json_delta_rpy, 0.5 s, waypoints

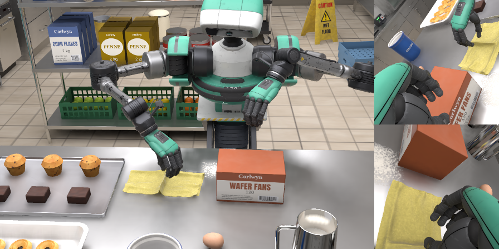R 532 -198 65, 0 -1 -100, 45 89 -1, 26, tips 15 27 124, 21 67 125, 4 67 125, -13 68 122, -27 70 109. L 448 67 198, 9 -10 -99, -73 67 -14, 26, tips 15 -26 124, 21 -67 125, 4 -68 125, -13 -68 122, -27 -70 109. Camera 1702 -12 872, -87 -9 -48, -8 100 -4

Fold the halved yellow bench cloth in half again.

{"right": {"position": {"x": -5.4, "y": -19.9, "z": -6.8}, "rotation": {"roll": -0.1, "pitch": 0.7, "yaw": 19.6}, "thumb": {"thumb_x": -0.2, "thumb_y": 0.0, "thumb_z": -0.1}, "index": {"index_x": 0.0, "index_y": 0.1, "index_z": 0.0}, "middle": {"middle_x": 0.0, "middle_y": -0.4, "middle_z": -0.2}, "ring": {"ring_x": 0.0, "ring_y": 0.8, "ring_z": -0.8}, "little": {"little_x": 0.1, "little_y": -0.2, "little_z": 0.0}}, "left": {"position": {"x": 0.3, "y": 0.2, "z": -0.2}, "thumb": {"thumb_x": 0.0, "thumb_y": -0.1, "thumb_z": 0.0}, "index": {"index_x": 0.0, "index_y": -0.2, "index_z": 0.2}, "middle": {"middle_x": 0.0, "middle_y": -0.2, "middle_z": -0.4}, "ring": {"ring_x": -0.2, "ring_y": 0.8, "ring_z": -0.4}, "little": {"little_x": -0.1, "little_y": 0.1, "little_z": 0.0}}}
